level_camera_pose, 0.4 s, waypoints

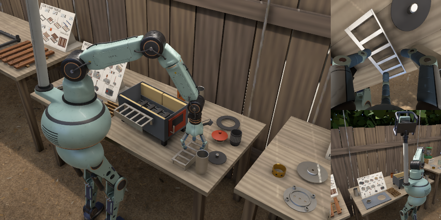R 146 1156 1314, 0 100 0, -12 0 -99, 76, tips 0 -46 146, 40 23 146, -39 23 146. Base. Camera 1902, 0 58 81, 100 0 0
R537789579500600500488500401076t500500500i500500500m500500500 B500500500

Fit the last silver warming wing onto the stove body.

R536800578500600499487499401076
